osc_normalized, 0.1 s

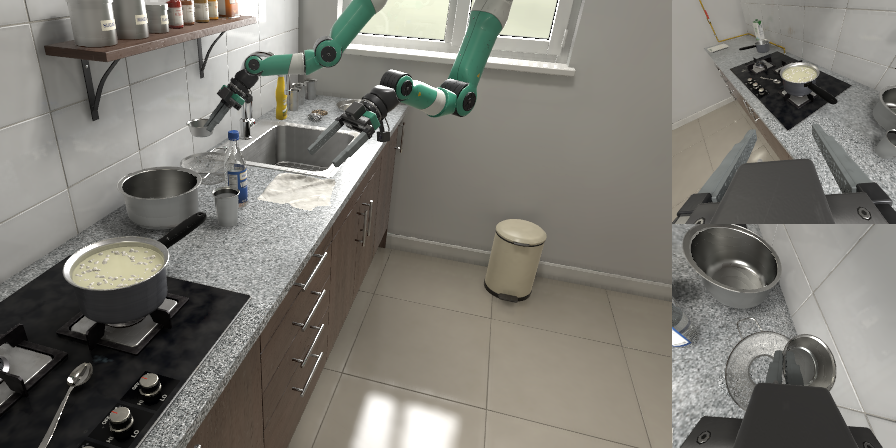R 505 -450 1071, 65 -12 -75, 18 -93 31, 4. L 535 199 1190, 84 0 -54, 0 -100 0, 80. Base. Camera 1198 1039 1597, -56 -67 -48, -78 62 4

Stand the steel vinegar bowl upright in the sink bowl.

[0.000, 0.000, 0.000, 0.000, 0.000, 0.000, 0.99, 0.000, 0.000, 0.000, 0.000, 0.000, 0.000, -1.00, -0.169, -0.003, -0.068]
